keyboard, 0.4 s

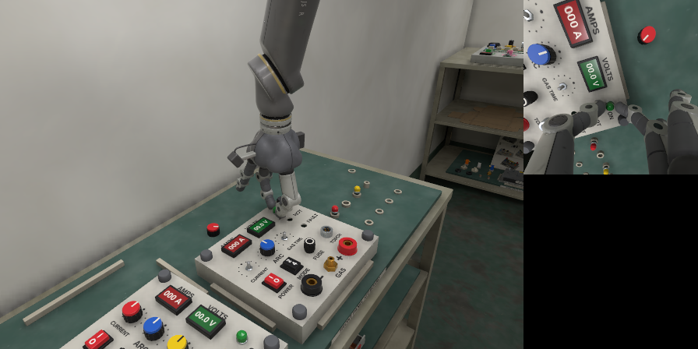R 9 421 643, -3 100 4, -50 -5 86, 15, tips 0 -21 175, 30 106 172, 0 17 178, -30 95 177. Base. Camera 501, -2 48 88, 100 5 0

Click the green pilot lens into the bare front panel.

> r7 w1 z5 middle 0 0 -1
